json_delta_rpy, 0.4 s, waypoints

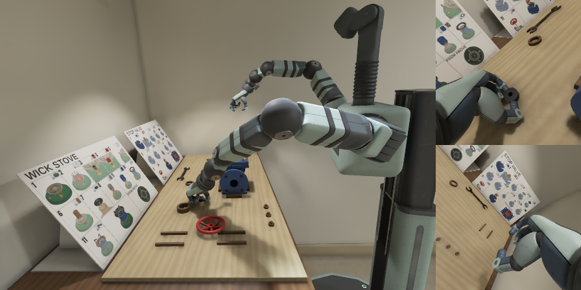R 559 -285 300, 0 0 -100, 98 22 0, 22, tips 14 15 90, 13 64 91, 5 37 62, -8 34 56. L 611 190 12, -1 -34 -94, -100 0 1, 12, tips 14 -21 91, 15 -55 92, 5 -36 58, -8 -34 52. Base. Camera 284 876 417, 32 -92 -24, -95 -31 -6

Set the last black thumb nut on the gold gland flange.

{"right": {"thumb": {"thumb_x": 0.3, "thumb_y": 0.2, "thumb_z": -0.1}, "index": {"index_x": 0.0, "index_y": -0.1, "index_z": 0.0}, "middle": {"middle_x": 0.0, "middle_y": 0.0, "middle_z": -0.2}, "ring": {"ring_x": 0.0, "ring_y": 0.0, "ring_z": 0.1}}, "left": {"position": {"x": -0.4, "y": 0.0, "z": 7.8}, "grip": 0.00, "thumb": {"thumb_x": 0.1, "thumb_y": -3.1, "thumb_z": -1.4}, "index": {"index_x": 0.7, "index_y": 4.8, "index_z": -1.5}, "middle": {"middle_x": 0.0, "middle_y": 0.0, "middle_z": -3.2}, "ring": {"ring_x": 0.0, "ring_y": -0.5, "ring_z": -2.9}}}
